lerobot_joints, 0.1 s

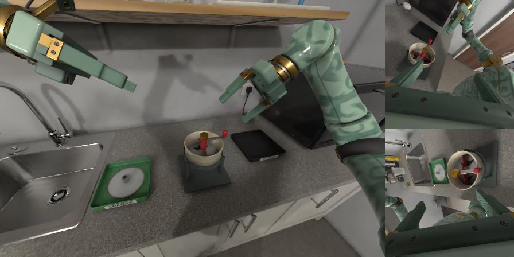R joints 74 52 -25 107 -114 125 13, 442 -226 311, 13 66 -74, 5 -75 -66, 110. L joints 97 34 -48 96 -83 95 -30, 426 40 408, -15 -84 -52, -93 -6 37, 110. Torso joints 338. Base. Head -15 35. Camera 152 -22 480, 79 -20 -58, -25 -97 0
{"right_j1.pos": 73.7, "right_j2.pos": 52.0, "right_j3.pos": -24.6, "right_j4.pos": 107.1, "right_j5.pos": -114.2, "right_j6.pos": 125.1, "right_j7.pos": 13.2, "right_grip.pos": 100, "left_j1.pos": 96.6, "left_j2.pos": 33.7, "left_j3.pos": -48.4, "left_j4.pos": 96.0, "left_j5.pos": -83.2, "left_j6.pos": 95.2, "left_j7.pos": -29.9, "left_grip.pos": 100, "t1.pos": 337.5, "forward.pos": 0.0, "left.pos": 0.0, "turn_left.pos": 0.0, "pan.pos": -14.6, "tilt.pos": 35.4}

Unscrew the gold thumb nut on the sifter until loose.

{"right_j1.pos": 82.8, "right_j2.pos": 46.7, "right_j3.pos": -38.3, "right_j4.pos": 103.6, "right_j5.pos": -116.9, "right_j6.pos": 126.7, "right_j7.pos": 28.6, "right_grip.pos": 100, "left_j1.pos": 96.5, "left_j2.pos": 33.7, "left_j3.pos": -48.4, "left_j4.pos": 96.0, "left_j5.pos": -83.2, "left_j6.pos": 95.2, "left_j7.pos": -29.9, "left_grip.pos": 100, "t1.pos": 337.4, "forward.pos": -0.1, "left.pos": 0.1, "turn_left.pos": 0.0, "pan.pos": -14.6, "tilt.pos": 35.5}
